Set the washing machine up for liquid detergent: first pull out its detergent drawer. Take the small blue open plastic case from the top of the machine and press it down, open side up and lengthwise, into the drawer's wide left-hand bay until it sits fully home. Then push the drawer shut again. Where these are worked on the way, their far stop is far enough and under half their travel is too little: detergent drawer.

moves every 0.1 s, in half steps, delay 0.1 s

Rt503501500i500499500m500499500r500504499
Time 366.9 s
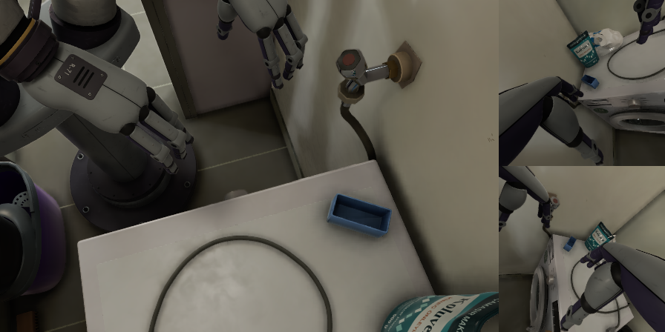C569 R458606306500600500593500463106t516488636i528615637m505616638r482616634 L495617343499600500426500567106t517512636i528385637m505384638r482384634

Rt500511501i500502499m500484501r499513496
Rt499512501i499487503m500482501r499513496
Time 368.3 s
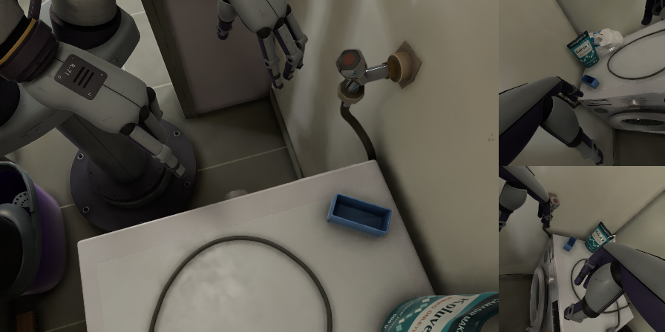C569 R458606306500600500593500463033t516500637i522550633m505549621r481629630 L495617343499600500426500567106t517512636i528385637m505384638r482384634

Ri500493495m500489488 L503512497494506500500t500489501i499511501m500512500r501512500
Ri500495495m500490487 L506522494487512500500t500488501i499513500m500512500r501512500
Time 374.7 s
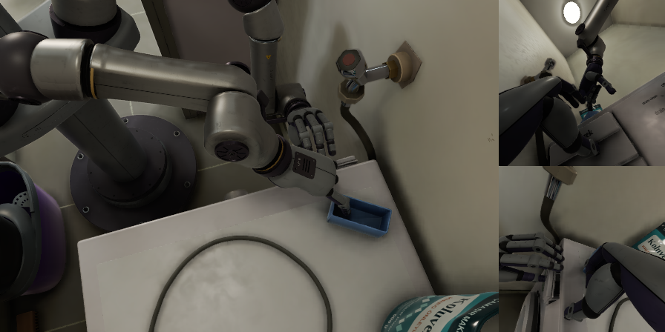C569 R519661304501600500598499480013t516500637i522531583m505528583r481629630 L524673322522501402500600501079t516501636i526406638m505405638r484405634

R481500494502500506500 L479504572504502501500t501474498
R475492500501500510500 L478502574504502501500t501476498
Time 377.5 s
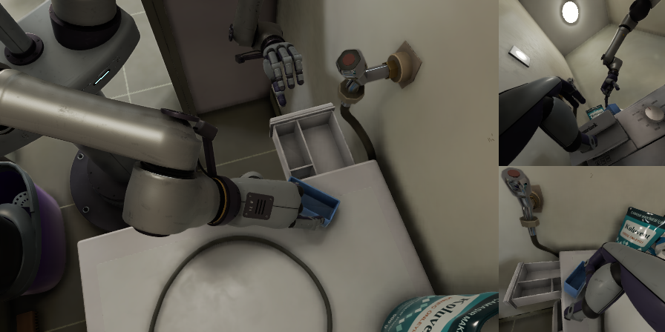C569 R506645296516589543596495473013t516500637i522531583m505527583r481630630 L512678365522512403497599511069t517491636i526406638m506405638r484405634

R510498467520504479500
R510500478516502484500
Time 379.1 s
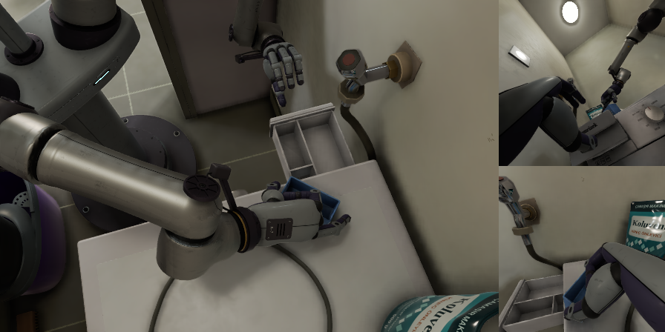C569 R518655299527576559596484477013t516500637i522531583m505527583r481630630 L512678365522512403497599511069t517491636i526406638m506405638r484405634

R506512511
hold
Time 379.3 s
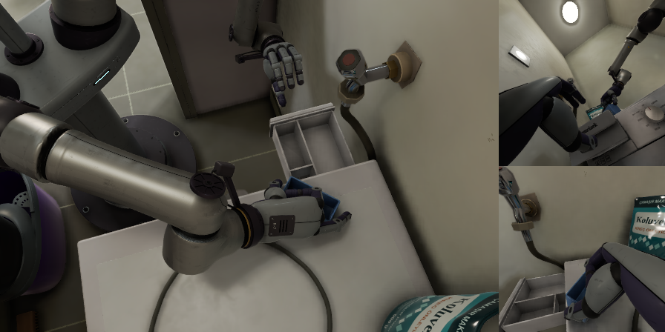C569 R519656301528576559596483477013t516500637i522531583m505527583r481630630 L512678365522512403497599511069t517491636i526406638m506405638r484405634

R500500500
hold
Rt500514500r501493503
Rt500516500r501488505
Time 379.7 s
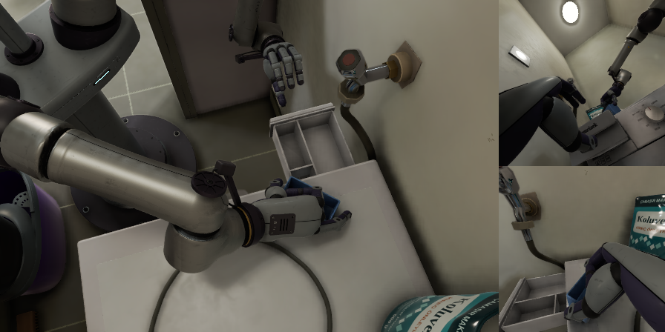C569 R519656301528576559596483476013t516500637i522531583m506527583r481630630 L512678365522512403497599511069t517491636i526406638m506405638r484405634

Rr501486505
Rt500507500r501487504
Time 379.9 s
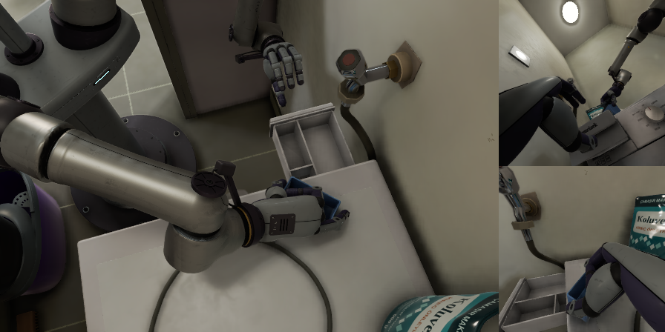C569 R519656301528576559596483476001t517512637i522531583m505527583r482622633 L512678365522512403497599511069t517491636i526406638m505405638r484405634

Rt500510499r501486504
Rt499513499r501486503
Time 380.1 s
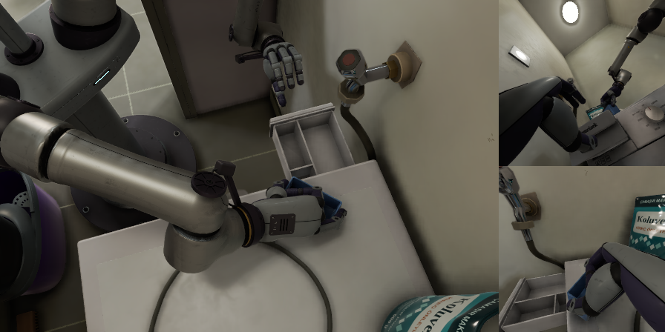C569 R519656301528576559596483477002t517511637i522531583m506527583r482620634 L512678365522512403497599511069t517491636i526406638m506405638r484405634

Rt497515499r501486503
Rt495517500
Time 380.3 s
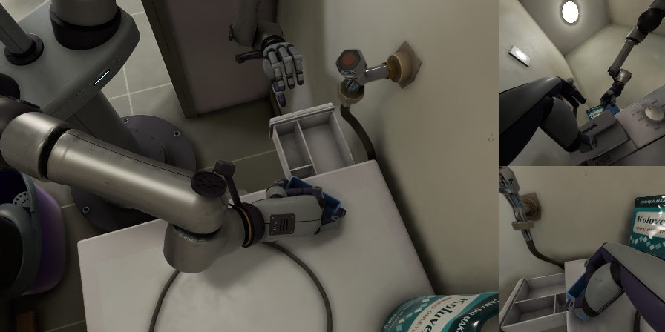C569 R519656301528576558596483477001t518511637i522531583m506527583r482618634 L512678365522512403497599511069t517491636i526406638m506405638r484405634

Rt493517500
Rt491517500
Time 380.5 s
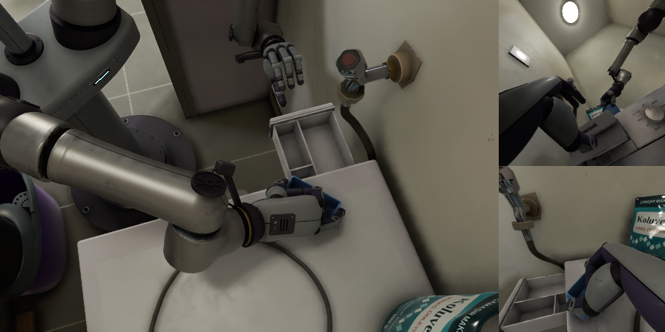C569 R519656301528576558596483477002t518511638i522531583m505528583r482618634 L512678365522512403497599511069t517491636i526406638m505405638r484405634

hold
hold
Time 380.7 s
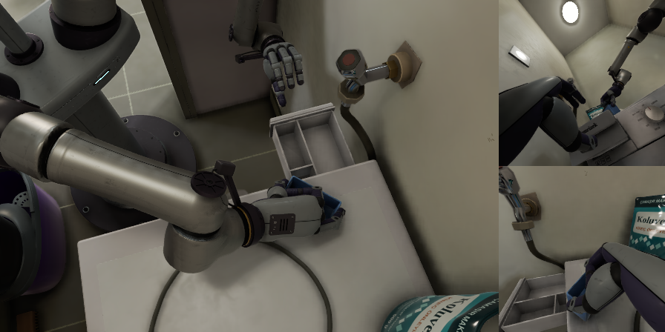C569 R519656301528576559596483476001t517512639i522531583m505527583r482618634 L512678365522512403497599511069t517491636i526406638m505405638r484405634

hold
R502486499
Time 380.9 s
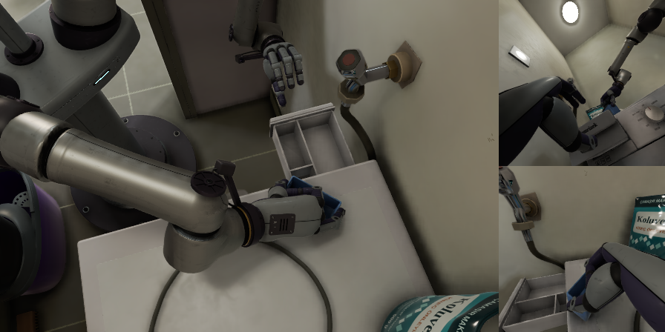C569 R519656301527576559596484476001t516512639i522531583m506527583r482618634 L512678365522512403497599511069t517491636i526406638m505405638r484405634

R501470502501500497500
R499462509509504489500
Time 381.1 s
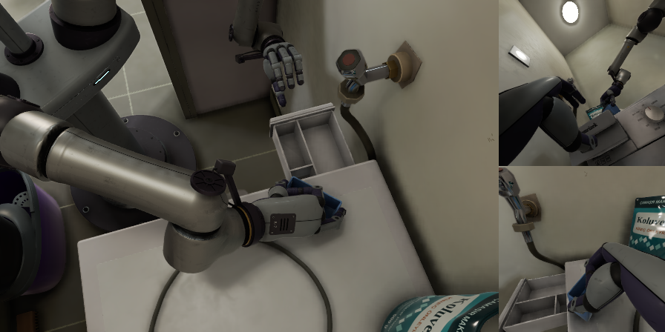C569 R519654301527576559596484476002t513511639i522531583m505527583r482619634 L512678365522512403497599511069t517491636i526406638m505405638r484405634

R495468518515508482500
R490476528520512479500
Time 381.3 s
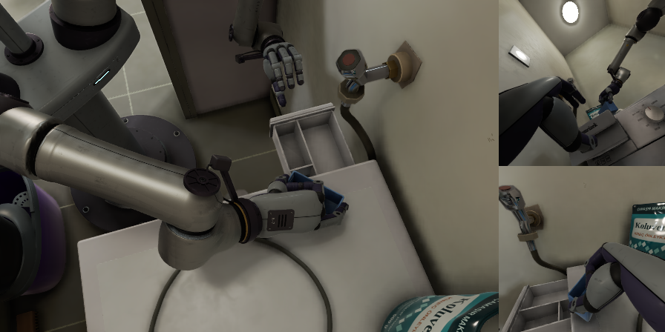C569 R518649303534570562594478473002t513511639i522531583m505528583r482619634 L512678365522512403497599511069t517491636i526406638m505405638r484405634

R488484540521518481500
R488488548518526490500
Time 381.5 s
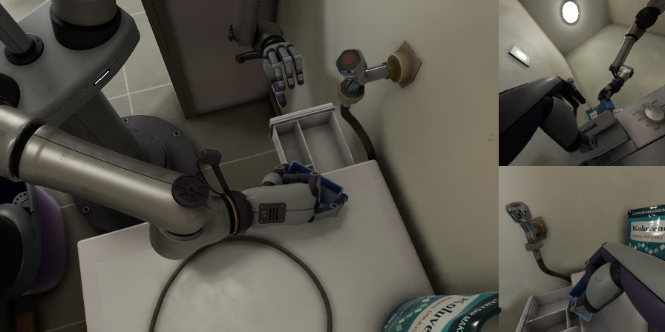C569 R518647306541564565591474467002t513511639i522531583m506527583r482619634 L512678365522512403497599511069t517491636i526406638m506405638r484405634

R491490557512530498500
R496494558502530508500
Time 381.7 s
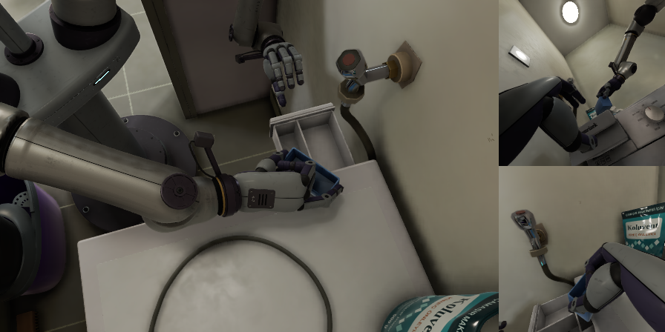C569 R517646313552559562585475453002t513511639i522531583m505528583r482619634 L512678365521512403497599511069t517491636i526406638m505405638r484405634

R501498554497530516500
R504500551491530518500
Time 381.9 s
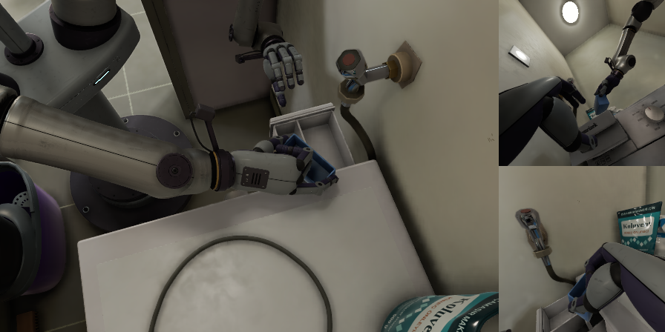C569 R517646318555561557581478446002t513511639i522531583m505527583r482619634 L512678365521512403497599511069t517491636i526406638m505405638r484405634

R504504545489528516500
R505512547487530517500
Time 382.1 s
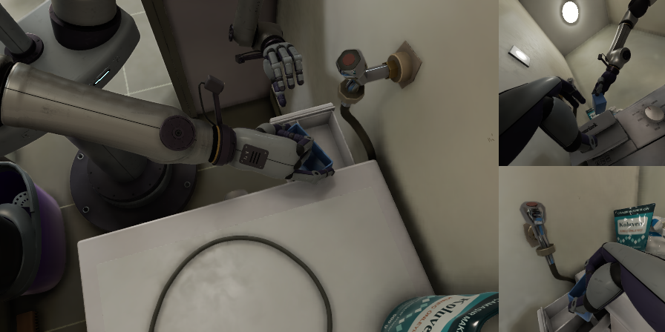C569 R518646324557568547575481436002t513511639i522531583m505527583r482619634 L512678365522512403497599511069t517491636i526406638m505405638r484405634

R509516546488532514500
R514526544490532509500
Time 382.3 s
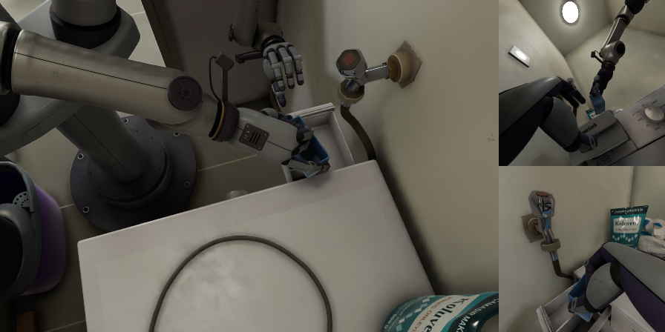C569 R519648328558573537568483428002t513511639i522531583m505527583r482619634 L512678365522512403497599511069t517491636i526406638m506405638r484405634

R524534541494532508500
R538540540497526505500
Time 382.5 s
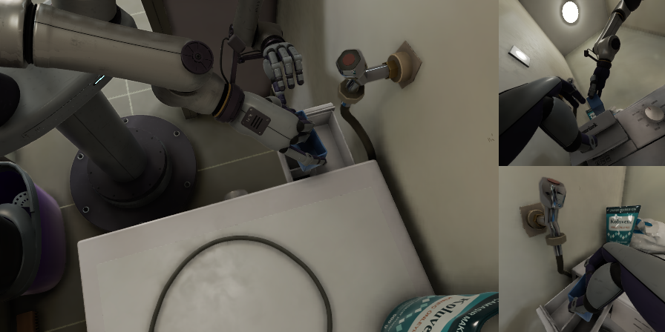C569 R521652332559575528559483421002t513511639i522531583m506527583r482619634 L512678365522512403497599511069t517491636i526406638m506405638r484405634

R547542535499516503500
R542532524501508502500
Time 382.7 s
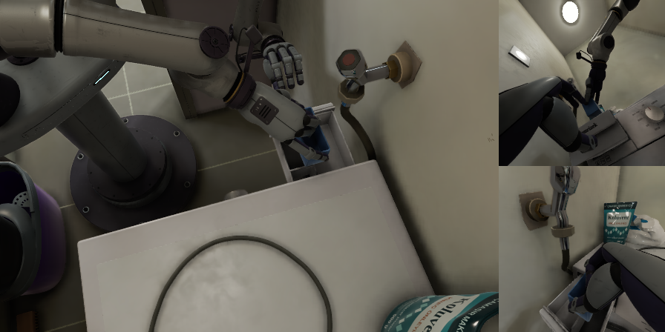C569 R525656335560576524555483418002t513511639i522531583m505527583r482619634 L512678365522512403497599511069t517491636i526406638m506405638r484405634

R528520516
R515510508
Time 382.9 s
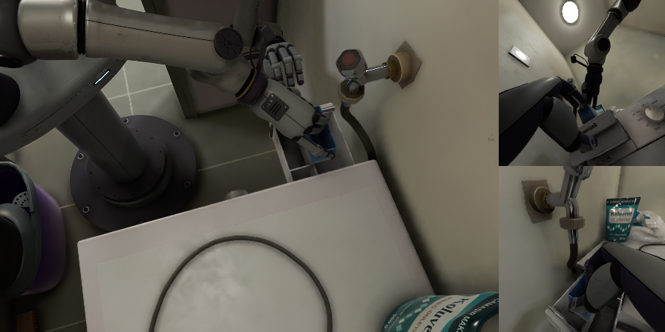C569 R529658337560577523553484417002t513511639i522531583m505527583r482619634 L512678365522512403497599511069t517491636i526406638m505405638r484405634

R507502502
R502500499499500498500
